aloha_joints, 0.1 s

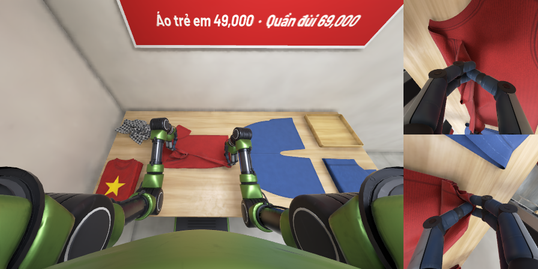R joints -2 2 103 17 -99 164, 403 -174 861, -54 0 -84, -75 -45 48, 0, tips 0 -5 141, 12 7 144, -12 6 143. L joints -1 8 101 13 -89 164, 499 184 882, -32 0 -95, 88 -37 -30, 0, tips 0 2 140, 12 0 143, -12 -5 144. Torso joints 668. Base. Head 0 57. Camera 103 0 1660, 54 0 -84, 0 -100 0
[-0.024, 0.137, 1.754, 0.233, -1.546, 2.870, 0.00, 0.000, 0.002, 0.140, 0.012, 0.000, 0.143, -0.012, -0.005, 0.144, -0.040, 0.027, 1.793, 0.295, -1.729, 2.857, 0.00, 0.000, -0.005, 0.141, 0.012, 0.007, 0.144, -0.012, 0.006, 0.143, 0.668, 0.000, 0.000, 0.000, 0.000, 1.001]

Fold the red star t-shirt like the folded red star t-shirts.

[-0.024, 0.126, 1.847, 0.234, -1.644, 2.891, 0.00, 0.000, -0.017, 0.129, 0.012, 0.014, 0.135, -0.012, 0.014, 0.134, -0.039, 0.030, 1.817, 0.302, -1.801, 2.870, 0.00, 0.000, 0.014, 0.129, 0.012, -0.011, 0.135, -0.012, -0.011, 0.135, 0.668, 0.000, 0.000, 0.000, 0.000, 1.001]
